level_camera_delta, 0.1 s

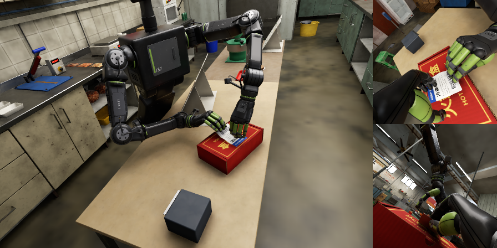R 84 569 781, 76 43 -49, 36 -90 -23, 0, tips 15 42 124, 20 54 125, 5 52 125, -12 48 120, -28 50 109. L 149 562 748, 9 97 22, 62 -23 75, 57, tips 15 -10 124, 21 -83 125, 4 -83 125, -12 -83 121, -27 -85 110. Base. Camera 1455, -8 56 82, 99 14 0

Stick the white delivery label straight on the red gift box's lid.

R500500500t500512496i500491497m500493496r500500500 L501514501500500500499t500500500i500500500m500500500r500500500l500500500 B500500500
